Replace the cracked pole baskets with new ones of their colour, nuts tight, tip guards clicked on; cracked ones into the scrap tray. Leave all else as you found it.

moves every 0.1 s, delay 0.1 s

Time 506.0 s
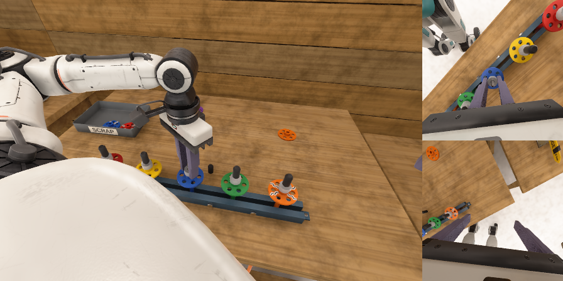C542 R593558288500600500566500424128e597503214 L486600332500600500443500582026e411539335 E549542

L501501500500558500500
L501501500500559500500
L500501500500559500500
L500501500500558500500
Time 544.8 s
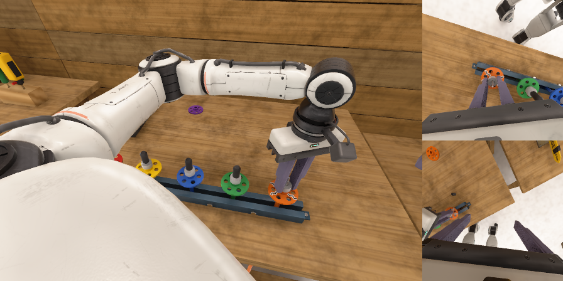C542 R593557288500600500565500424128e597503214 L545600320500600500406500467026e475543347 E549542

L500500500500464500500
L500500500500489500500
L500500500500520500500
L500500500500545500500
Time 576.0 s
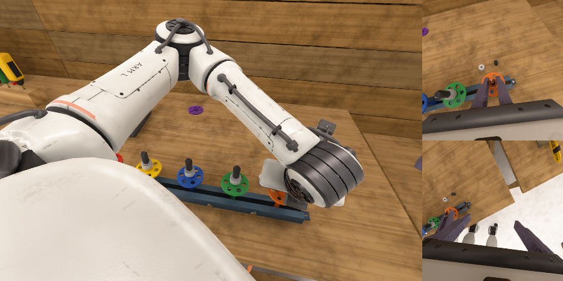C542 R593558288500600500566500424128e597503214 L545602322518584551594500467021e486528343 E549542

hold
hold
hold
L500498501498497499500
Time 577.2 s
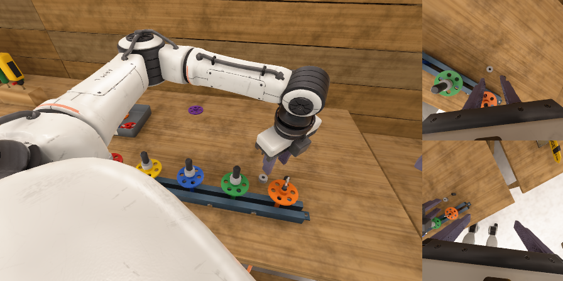C542 R593558288500600500566500424128e597503213 L543603340508597523581480556043e467534349 E549542

L497534516485455498500e499516500
L497535510487459500500
L498528504491469501500
L500519500495480501500
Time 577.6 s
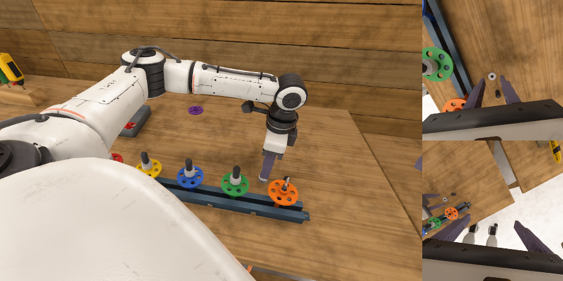C542 R593558288500600500566500424128e597503213 L541617346501600503529497596043e466541349 E549542

L500510499498491500500
hold
L500500500500500500500
hold
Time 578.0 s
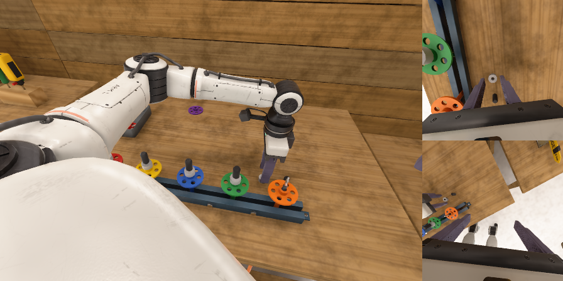C542 R593558288500600500566500424128e597503213 L541621346500600500517500599043e467544349 E549542

hold
hold
L500509500
L501517500
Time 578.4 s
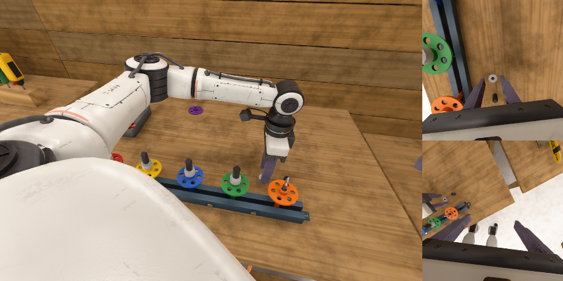C542 R593558288500600500565500424128e597503214 L542621346500600500517500599043e467544349 E549542

L501517500
L500512500
L500506500
hold
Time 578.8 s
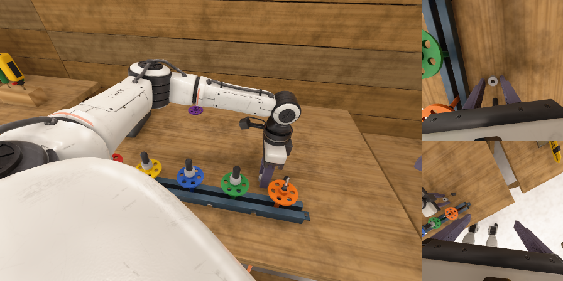C542 R593558288500600500566500424128e597503213 L541628346500600500517500599043e468547348 E549542

L500500500
L500500500500500500460
L500500500500500500460
L500500500500500500460
L500500500500500500467
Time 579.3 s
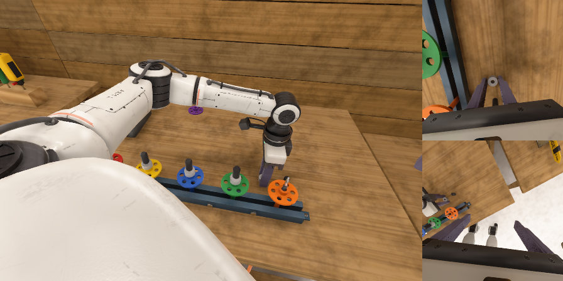C542 R593558288500600500566500424128e597503213 L542628346500600500517500599027e468547348 E549542

hold
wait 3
L500485500500487500500
L500469500500473500500e497486502
L500456500500463500500e498481502
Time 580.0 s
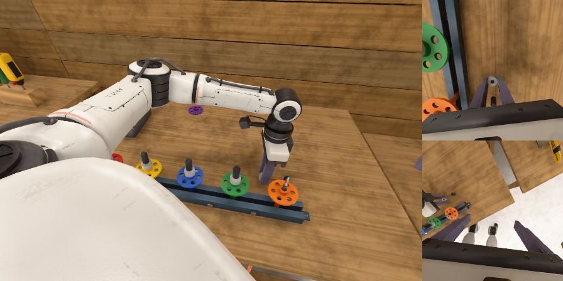C542 R593558288500600500566500424128e597503213 L542626346500600500509500600026e467547348 E549542

L500450499500457500500e498478502
L501448495500453500500
L501452489499450501500
L503459480499449500500
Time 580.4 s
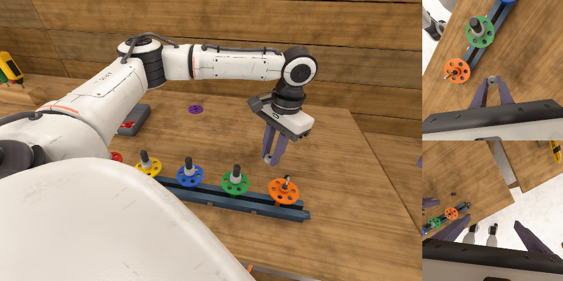C542 R593557288500600500565500424128e597503214 L542603345500600501449500586026e466536349 E549542

L503468471500449500500
L504477462500449500500e513485497
L506484456499451500500
L505492461499461500500
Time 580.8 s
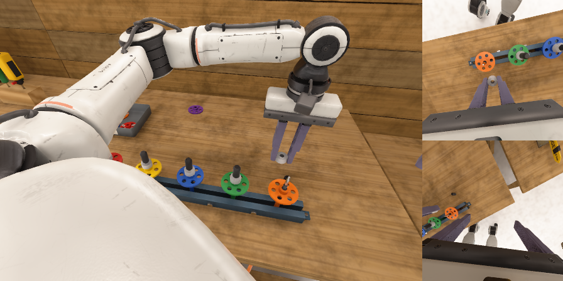C542 R593558288500600500566500424128e597503214 L544588330500600501401500517026e470531348 E549542

L503497471499473500500
L502499484499485500500
hold
L500500499
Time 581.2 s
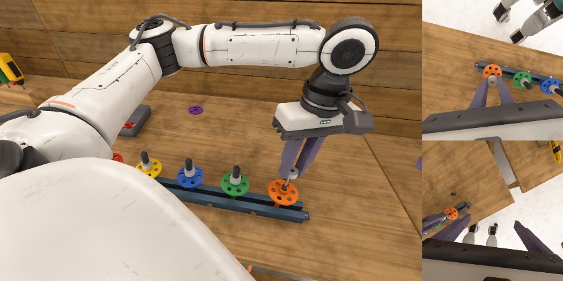C542 R593558288500600500566500424128e597503214 L545587320500600500402500482026e475529347 E549542

hold
hold
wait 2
L500507500
L500515500
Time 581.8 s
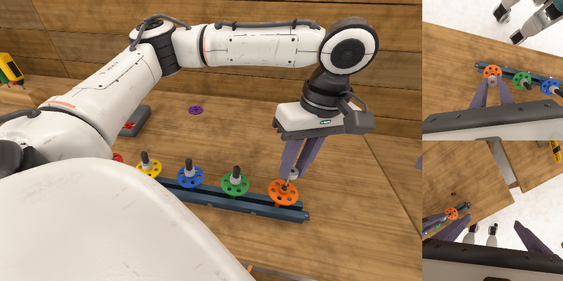C542 R593558288500600500566500424128e597503214 L545587320500600500402500482026e475529347 E549542

L500518501
L500517501
L500517500
L500516500
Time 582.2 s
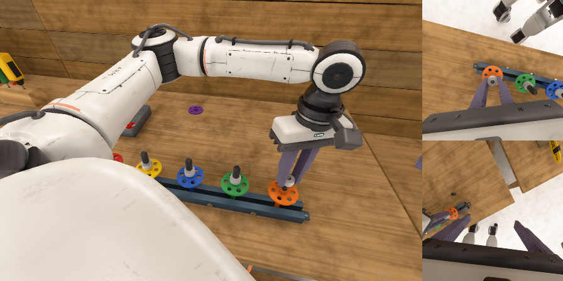C542 R593558288500600500566500424128e597503213 L545595320500600500402500482026e475532347 E549542

L500513500
L500511499500504500500
L500506500500523500500
L500502499500544500500e500500500
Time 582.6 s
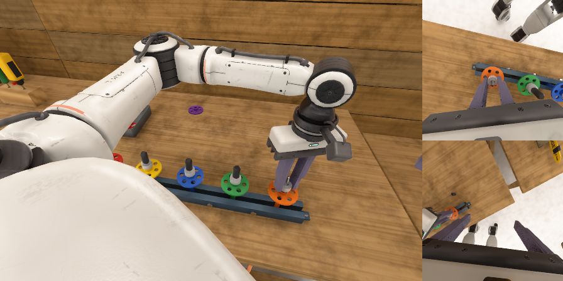C542 R593558288500600500566500424128e597503213 L545600320500600500401500484026e475535347 E549542

L500502499500554500500
L500502499500557500500
L500502499500557500500e500500500
L499502499500557500500
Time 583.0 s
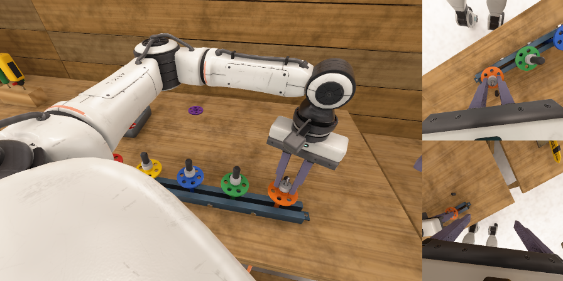C542 R593558288500600500566500424128e597503214 L545600320500600500417500555026e475536347 E549542

L499502499500556500500
L499502499500556500500
Re499500500 L499502500500557500500e500500500
L499502500500557500500
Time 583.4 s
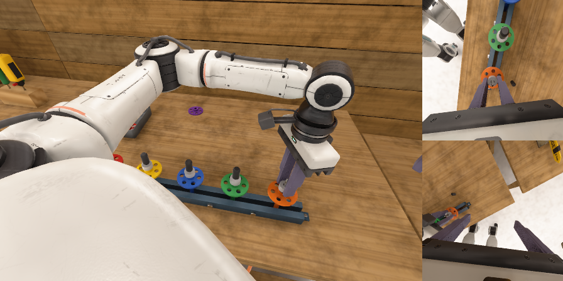C542 R593559288500600500565500424128e597503213 L545601320500600500497500600026e475537348 E549542

L499502500500556500500
L499502500500556500500
Re499500500 L499502501500556500500e500499500
L499502501500557500500
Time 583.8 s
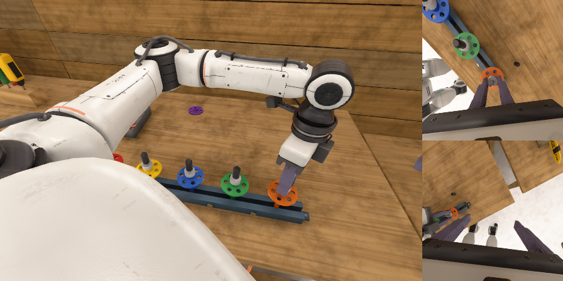C542 R593558288500600500566500424128e597503213 L545601320500600500573500569026e475537348 E549542

L499502501500557500500
L499502501500556500500
L500502501501556500500e500501500
L500502501501556500500
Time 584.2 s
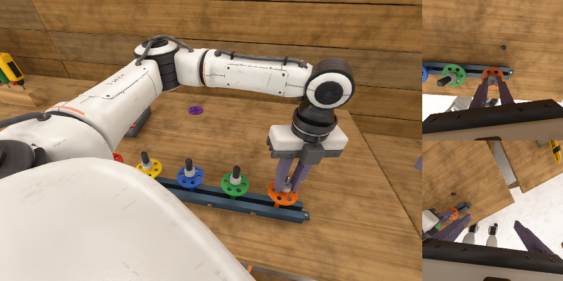C542 R593558288500600500566500424128e597503214 L545600320500600500600500491026e475537348 E549542

L500502501500556500500
L500502501500556500500e500500499
L500502501500557500500
L501502501500557500500
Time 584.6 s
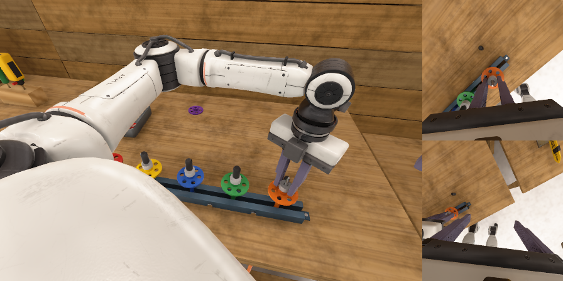C542 R593558288500600500566500424128e597503214 L545600320500600500568500426026e475537348 E549542

L501502501500556500500e502499499
L501502500500553500510
L501502500500535500500
L501502500500515500500
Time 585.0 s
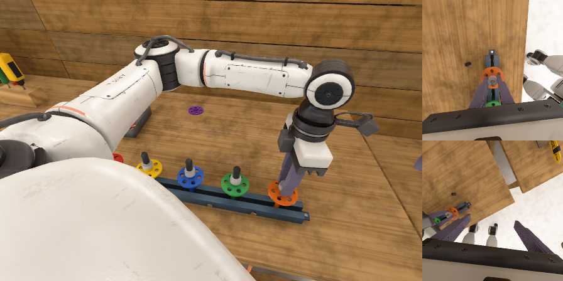C542 R593558288500600500566500424128e597503213 L545601320500600500485500401026e475537348 E549542

L501502500500505500500
hold
hold
hold
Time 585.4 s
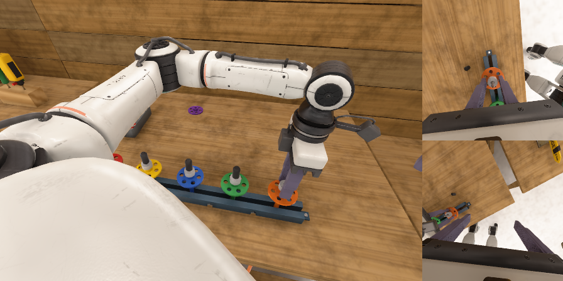C542 R593558288500600500566500424128e597503213 L545601320500600499477499403036e475537347 E549542

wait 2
L500499500500475500500
L500499500501451500500
Re500501500 L500499500501442500500e499497500
L500499500500442500500
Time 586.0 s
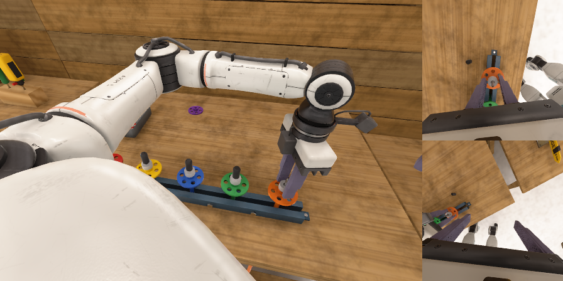C542 R593558288500600500565500424128e597503213 L545601320500600500503500400036e475538347 E549542

L500499500500442500500
L500500500500441500500e499497500
L500500500500441500500
L500499500500442500500
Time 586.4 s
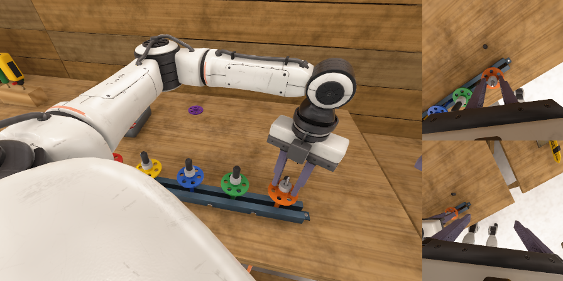C542 R593558288500600500565500424128e597503213 L545600320500600500579500438036e475536347 E549542

L500500500500442500500
L500501500500441500500
L500500500500441500500e500498500
L500500500500442500500
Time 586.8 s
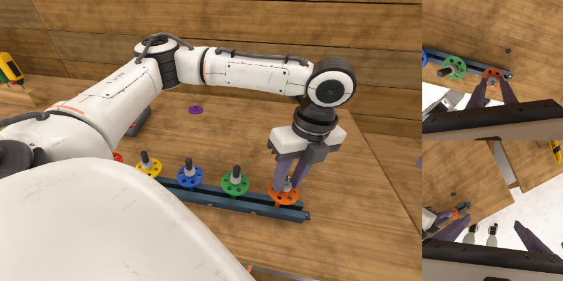C542 R593557288500600500566500424128e597502213 L545600320500600500594500533036e475536347 E549542

L500500500500442500500
L500500500500442500500e500499500
L500500500500442500500
L500500500500441500500
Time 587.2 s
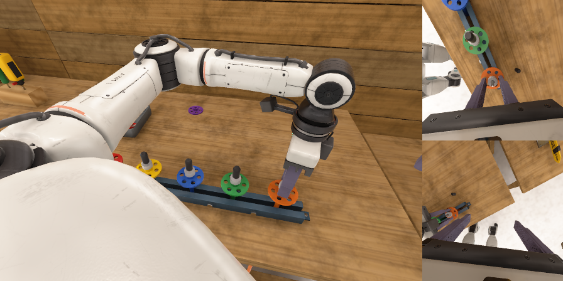C542 R593558288500600500566500424128e597503213 L545600320500600500534500594036e475536347 E549542

Re499500500 L500500500500441500500e500497500
L500500500500442500500
L500500500500442500500
L500500500499442500500
